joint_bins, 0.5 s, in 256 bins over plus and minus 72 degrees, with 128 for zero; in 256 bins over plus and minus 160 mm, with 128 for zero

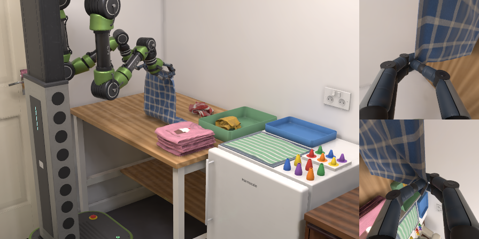R joints -17 -7 130 -5 -106 15, 516 -134 296, 84 0 -54, 54 0 84, 0, tips 0 4 141, 12 11 146, -12 12 146. L joints -21 -5 129 -7 -107 18, 521 109 302, 84 0 -54, -54 0 -84, 0, tips 0 -9 139, 12 -11 148, -12 -11 147. Torso joints 757. Base. Camera -1058 -2208 956, 58 74 -33, 78 -62 0

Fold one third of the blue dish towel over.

128 128 128 128 128 128 0 128 128 128 128 128 128 128 128 128 128 128 128 128 128 128 0 128 128 128 128 128 128 128 128 128 128 128 128 128
